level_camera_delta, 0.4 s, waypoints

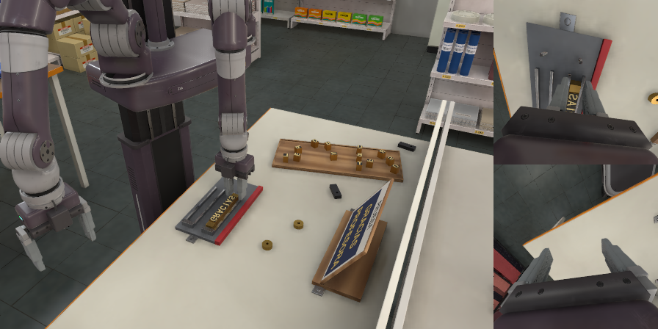R -361 578 567, 0 100 1, 69 -1 73, 94. L -41 713 903, 0 100 1, 89 0 -46, 29. Base. Camera 751, -1 57 82, 100 2 0

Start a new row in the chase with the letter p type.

R500500500 L512475515500494500500 B500500500
